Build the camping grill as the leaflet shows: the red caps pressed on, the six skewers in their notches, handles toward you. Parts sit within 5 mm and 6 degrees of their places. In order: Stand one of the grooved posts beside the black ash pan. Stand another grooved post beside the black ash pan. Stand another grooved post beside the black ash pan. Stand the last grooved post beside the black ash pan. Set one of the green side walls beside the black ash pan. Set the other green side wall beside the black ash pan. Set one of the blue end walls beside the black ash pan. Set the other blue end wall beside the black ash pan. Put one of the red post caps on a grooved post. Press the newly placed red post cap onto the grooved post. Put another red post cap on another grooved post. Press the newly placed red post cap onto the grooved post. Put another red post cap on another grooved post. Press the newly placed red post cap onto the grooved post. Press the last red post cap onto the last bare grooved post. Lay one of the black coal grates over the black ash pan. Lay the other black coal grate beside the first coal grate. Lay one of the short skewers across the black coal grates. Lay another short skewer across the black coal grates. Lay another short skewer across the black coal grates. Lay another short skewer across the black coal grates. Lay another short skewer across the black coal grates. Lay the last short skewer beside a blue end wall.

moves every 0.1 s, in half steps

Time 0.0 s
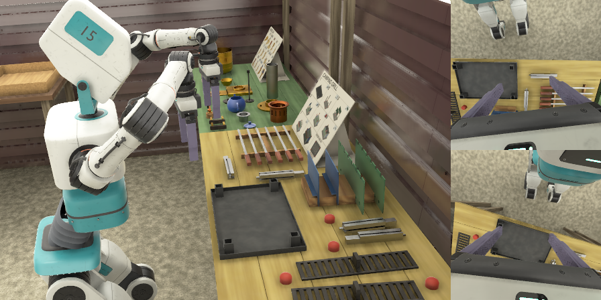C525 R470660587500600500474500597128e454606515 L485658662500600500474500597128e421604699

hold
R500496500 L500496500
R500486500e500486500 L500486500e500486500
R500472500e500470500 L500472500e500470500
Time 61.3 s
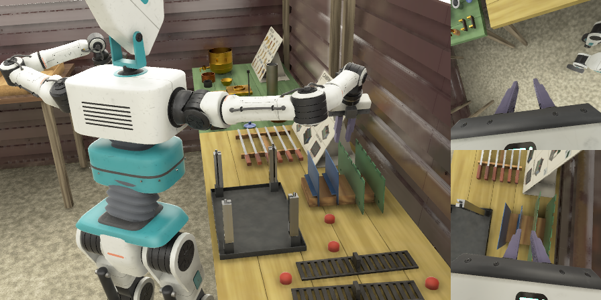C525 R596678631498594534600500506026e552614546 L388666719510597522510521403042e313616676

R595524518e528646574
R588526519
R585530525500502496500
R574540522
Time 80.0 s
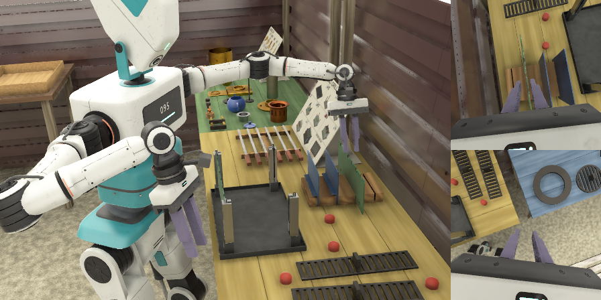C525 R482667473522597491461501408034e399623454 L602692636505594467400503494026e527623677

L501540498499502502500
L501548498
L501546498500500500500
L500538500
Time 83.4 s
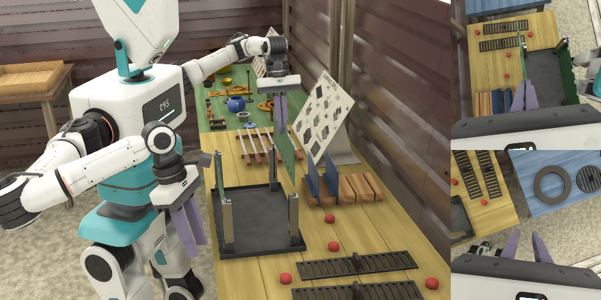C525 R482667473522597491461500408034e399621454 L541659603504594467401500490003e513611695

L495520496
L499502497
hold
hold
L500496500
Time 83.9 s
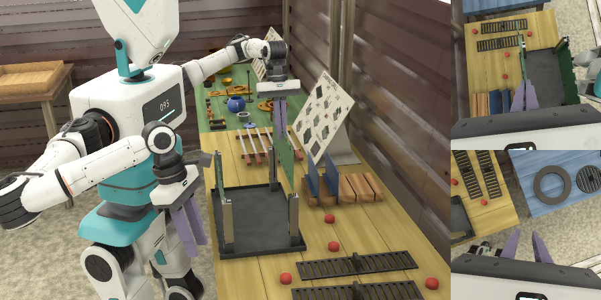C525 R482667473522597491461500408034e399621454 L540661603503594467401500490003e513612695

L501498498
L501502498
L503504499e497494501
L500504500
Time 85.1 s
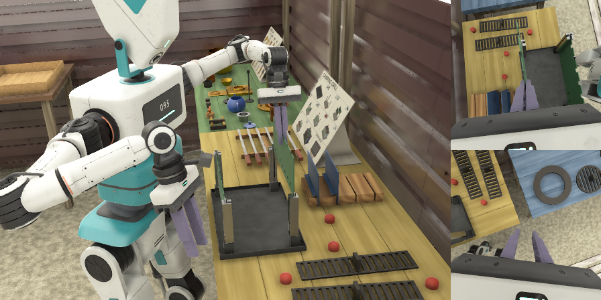C525 R482667473522597491461500408034e399621454 L541666603503594466401500490003e513612695

L500498500
L498522499
L498548499
L499562502
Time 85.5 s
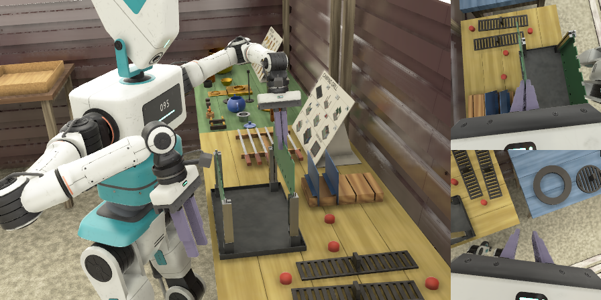C525 R482667473522597491461500408034e399621454 L541672602504594466401500490003e513614696

L499568502
L499570502
L499568502
L499558502
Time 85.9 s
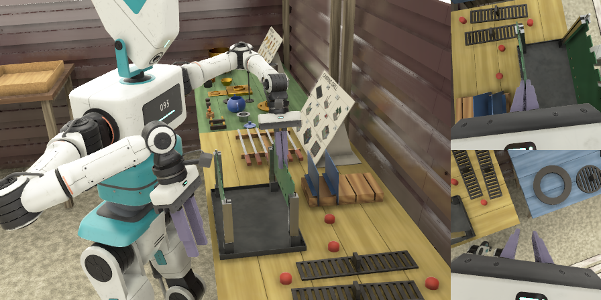C525 R482667473522597491461500408034e399621454 L541689603503594466401500490003e513619696

L497546501e505508493
L498522499e505502493
Le501498498
L499494502
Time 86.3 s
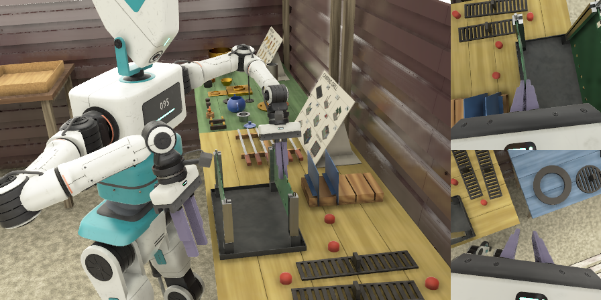C525 R482667473522597491461500408034e398620454 L541696602504594466401500490003e514620695

hold
L500500500500500500519
hold
hold
hold
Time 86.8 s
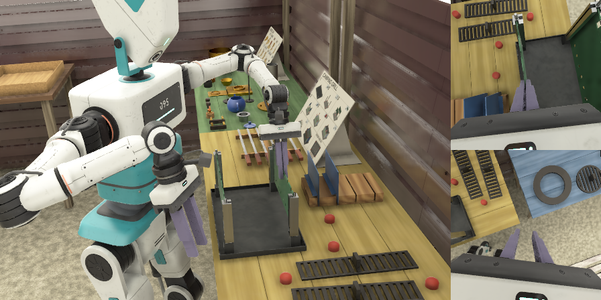C525 R482667473522597491461500408034e398620454 L541696603503594466401500490003e514620695

hold
hold
hold
L497500501
L497496501
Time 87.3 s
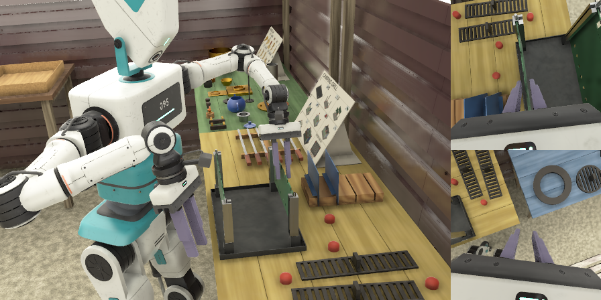C525 R482667473522597491461500408034e398620454 L541696602504594466400500490022e514620695

L499472502
L504448502500500500504
L513436510
L530438522502500501500
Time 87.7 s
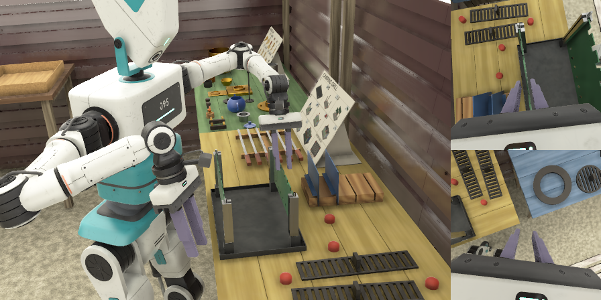C525 R482667473522597491461500408034e398620454 L542686604504594466401500490026e513618697

L556464540504502500500
L580492555505502498500
L593504566505502498500
L595506571507502499500e505494493
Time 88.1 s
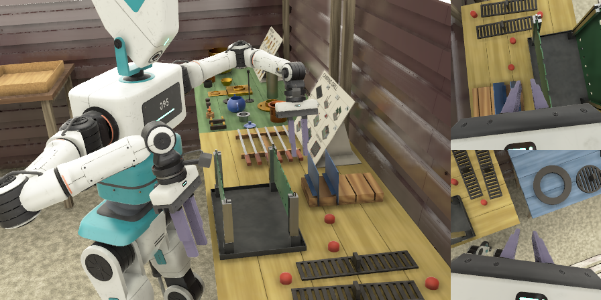C525 R482667473522597491461500408034e398620454 L558682615504595469400501491026e512618697

L596508569507502499500
L597508567508500497500
L586518562506500496500
L571526551505502498500
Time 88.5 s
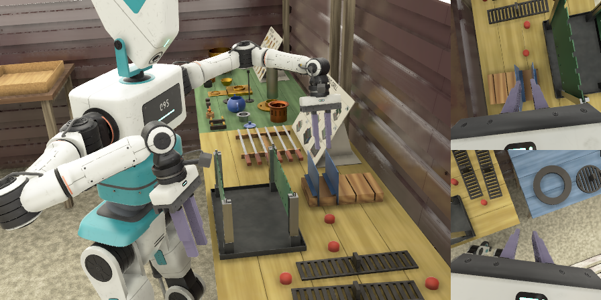C525 R482667473522597491461500408034e399621454 L579684630504596473400502492026e516618693

L545536531
L520540513
L507528505
hold
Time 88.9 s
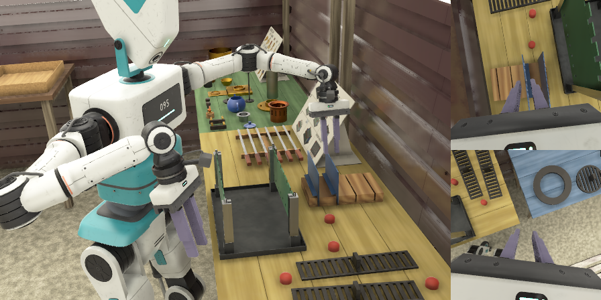C525 R482667473522597491461500408034e399621454 L585692634504597474400502493026e518620690

hold
hold
L501518498502498496500
L503538499500498496500
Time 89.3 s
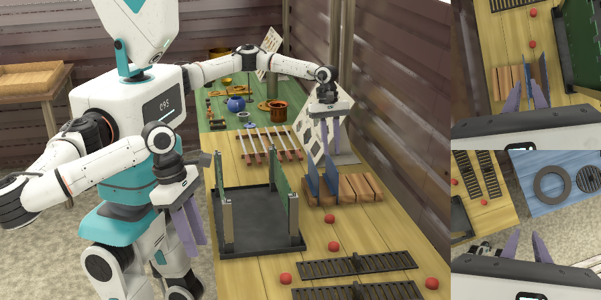C525 R482667473522597491461500408034e399621454 L585693634506597475400504493026e518620690

L502546501499500497500
L502546501
L500542500
L500534500
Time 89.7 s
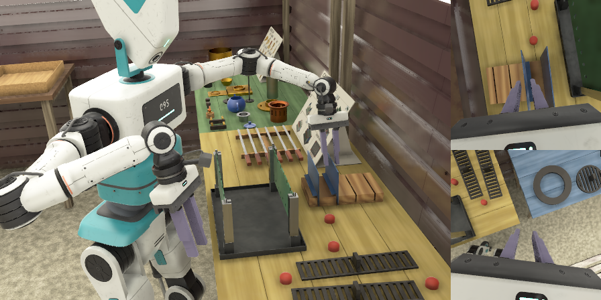C525 R482667473522597491461500408034e399621454 L586702634507597475400505493026e519623690

L500518500
hold
hold
L498500499500500500474
hold
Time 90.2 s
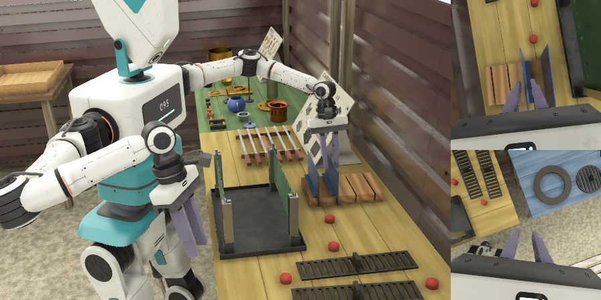C525 R482667473522597491461500408034e399621454 L586705634507597475400505493026e519624690

L500500500
hold
hold
hold
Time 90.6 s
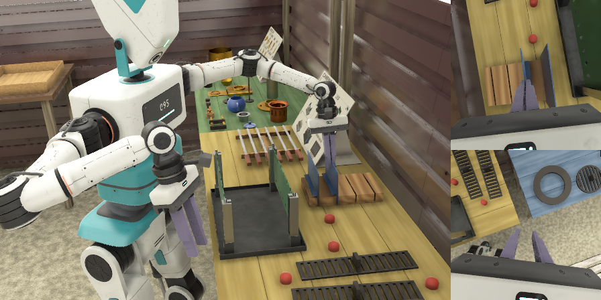C525 R482667473522597491461500408034e399621454 L586706634506597475400505494003e519624690

hold
hold
Re500502500 L500470500e497484503
L501440498
L495412491501502498500
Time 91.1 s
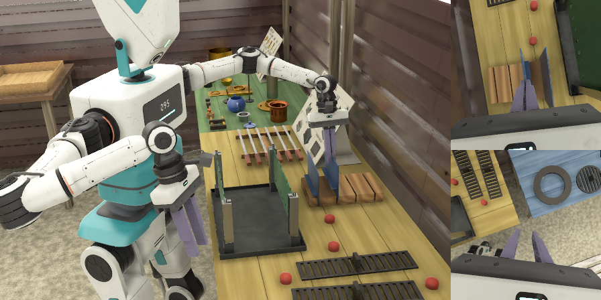C525 R482667473522597491461500408034e399621454 L585698634506597475400505493003e518621690

L487398485501510498500
L475396472503524499500
L463396455505538498500
L455398447507544499500
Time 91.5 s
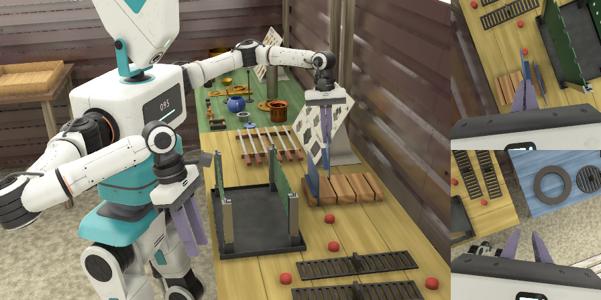C525 R482667473522597491461500408034e399621454 L580678628503597477401505510003e519616689

L453398444507544499500e516458470
L448404440504546500500e515456467
L445412436504546502500e518460460
L438428429504548502500e520466454
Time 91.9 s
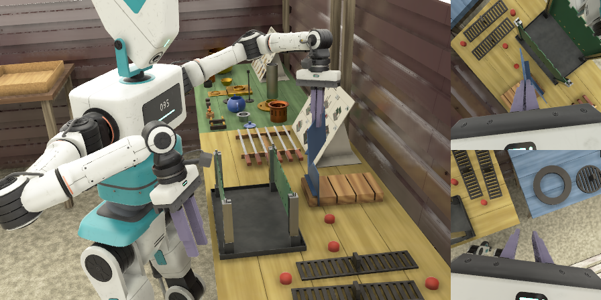C525 R482667473522597491461500408034e399621454 L567656613495598483412503548003e522607682

L429446418504548502500e520470450
L423468411503548503500e520476445
L422482409501546503500e521484442
L422494409500544504500e521488437
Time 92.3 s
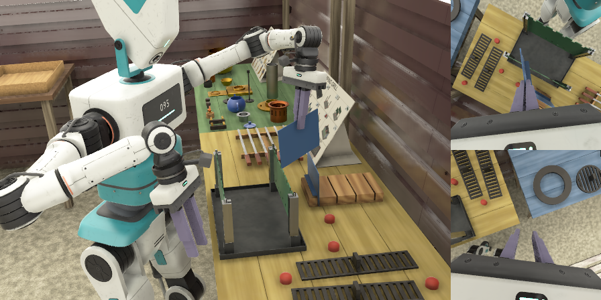C525 R482667473522597491461500408034e399621454 L550650594488599489436501577003e527601669

L422498410499544506500e520488430
L422500410499544506500e516488424
L422502409498544505500e514492419
L424504409498542505500e511498415
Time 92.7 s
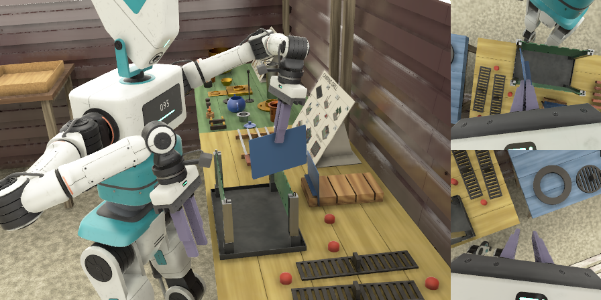C525 R482667473522597491461500408034e399621454 L533651573480598494466499594003e531599652

L426508415497540507500e508502414
L439518429498534505500e504508427
L455526447496524505500e502512446
L475532472497514503500e503516473
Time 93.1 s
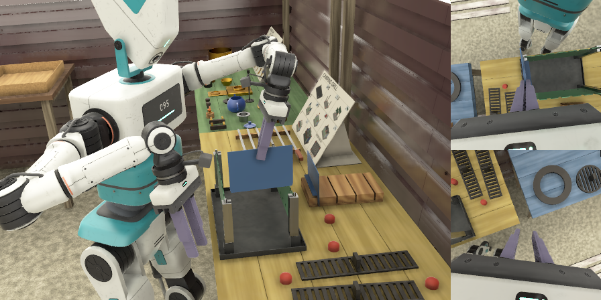C525 R482667473522597491461500408034e399621454 L520657559475597497488500599003e532601636

L491534490e504516491
L498520499e503510499
L499504502e501502498
L500496500500500500500e500498500
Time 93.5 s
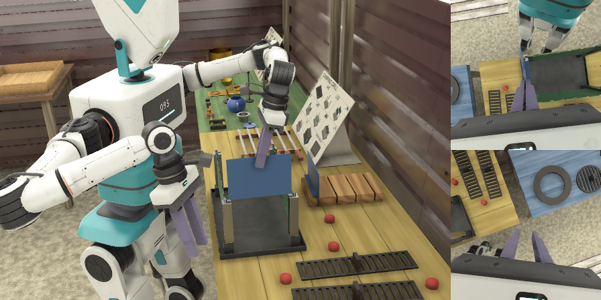C525 R482667473522597491461500408034e399621454 L520661558475597497489500599003e533603635

Le499498497
hold
hold
L500498500
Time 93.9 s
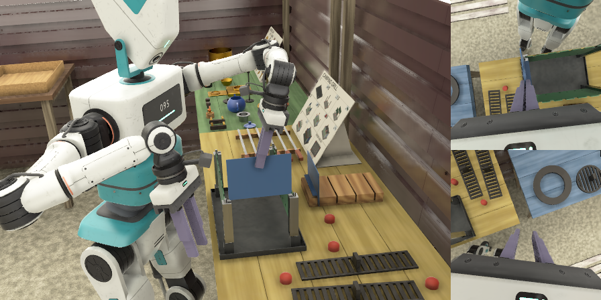C525 R482667473522597491461500408034e399621454 L520661558475597498490500599003e533603635

L500502500499500502500
L501506498
L501506498
L500506500
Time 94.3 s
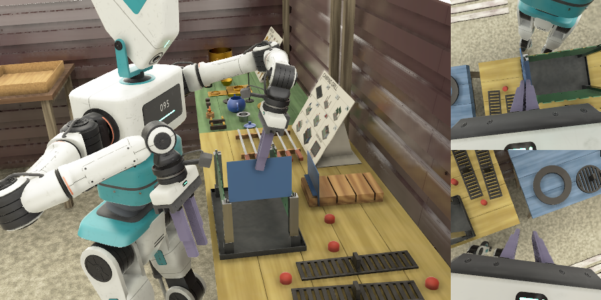C525 R482667473522597491461500408034e399621454 L520663558474597497490500599003e533605635

L499506502
L500506500
L500506500
hold
